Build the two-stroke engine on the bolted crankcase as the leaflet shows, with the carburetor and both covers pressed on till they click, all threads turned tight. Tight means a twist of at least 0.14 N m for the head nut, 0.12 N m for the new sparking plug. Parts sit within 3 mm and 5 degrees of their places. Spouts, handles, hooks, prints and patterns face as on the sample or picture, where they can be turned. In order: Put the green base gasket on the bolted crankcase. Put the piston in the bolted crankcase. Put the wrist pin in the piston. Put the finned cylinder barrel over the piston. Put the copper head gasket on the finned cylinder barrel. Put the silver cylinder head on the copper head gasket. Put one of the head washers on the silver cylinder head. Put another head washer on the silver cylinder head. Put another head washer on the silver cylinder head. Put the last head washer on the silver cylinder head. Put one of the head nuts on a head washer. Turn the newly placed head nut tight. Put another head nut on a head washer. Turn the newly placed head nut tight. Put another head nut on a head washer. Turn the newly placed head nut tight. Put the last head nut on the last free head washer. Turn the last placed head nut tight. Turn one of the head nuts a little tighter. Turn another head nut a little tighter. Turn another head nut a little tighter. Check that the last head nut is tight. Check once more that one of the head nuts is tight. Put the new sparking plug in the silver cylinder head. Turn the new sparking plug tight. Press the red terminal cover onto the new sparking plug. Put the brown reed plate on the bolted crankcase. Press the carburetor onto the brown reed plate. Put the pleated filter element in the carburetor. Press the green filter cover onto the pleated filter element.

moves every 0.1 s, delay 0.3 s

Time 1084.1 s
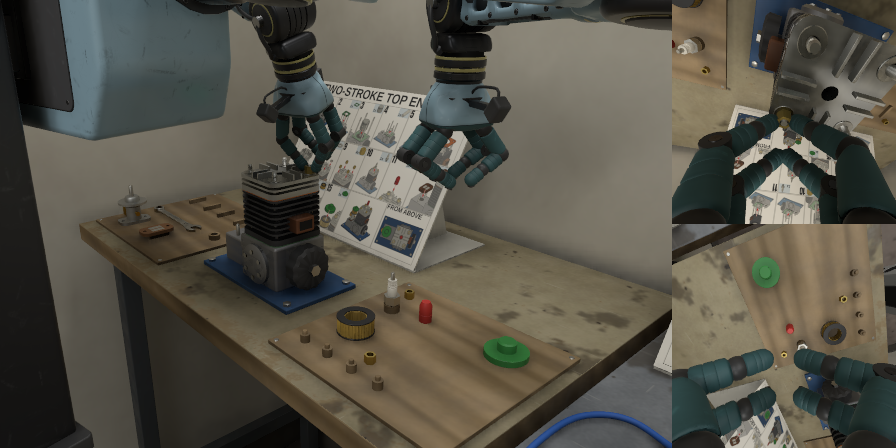C520 R536554431500600501408500462014t519485609i519515609m481515609r481485609e556491357 L492553474518595526417500556007t519512630i519488631m481494630r481504630e425472501

Lt499500500i500499500m500501500r500501500
Lt500502500i500498500m500498500r500502500
Lt500504500i500496500m500496500r500504500
Lt500505500i500495500m500492500r500510500
Lt500505500m500492500r500510500
Lt500501500i500498500
Lm500496500r500504500
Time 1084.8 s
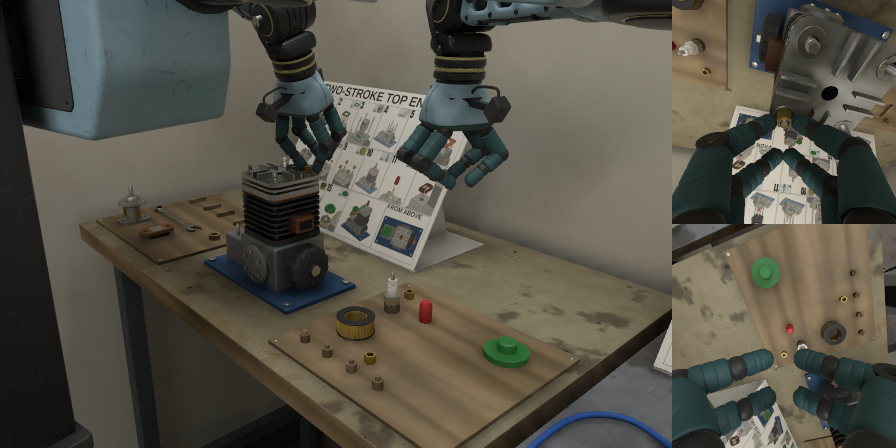C520 R536553431500600501408500462014t519485609i519515609m481515609r481485609e556491357 L492553474518595525417500556013t519515631i519486631m481491631r481507631e425472501

hold
hold
hold
hold
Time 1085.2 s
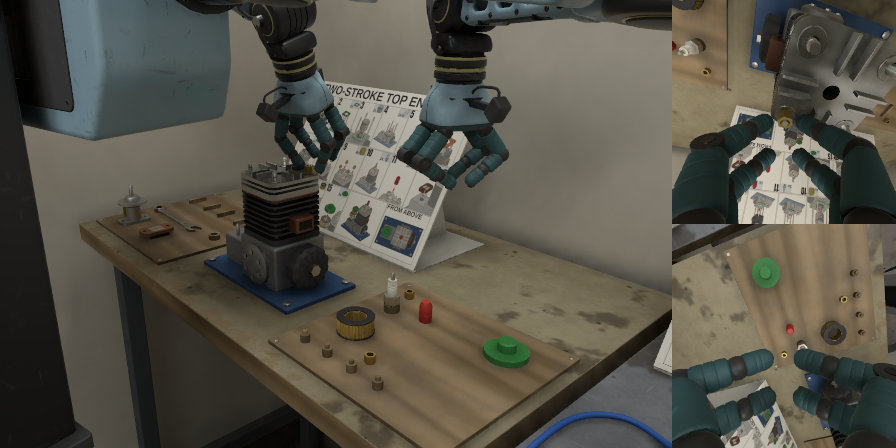C520 R536554431500600501408500462014t519485609i519515609m481515609r481485609e556491357 L492553474518595525417500556019t519518630i519482631m481483631r481517631e425472501

hold
L498497500t500502500i500499500m500498500r500502500
L498493500
L498486501500499500500
L497481503500495500500
L494480510499485500500
L491482517499473501500
